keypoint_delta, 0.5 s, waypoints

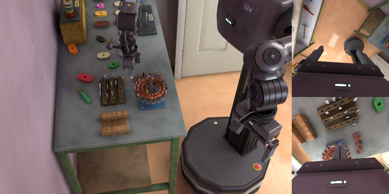R -95 1125 1095, 0 100 0, 13 0 99, 1. L 259 801 513, 0 100 0, -53 0 85, 110. Base. Camera 1269, -2 76 65, 100 3 0

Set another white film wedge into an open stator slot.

R534500516508500504495500495 L500500500 B500500500
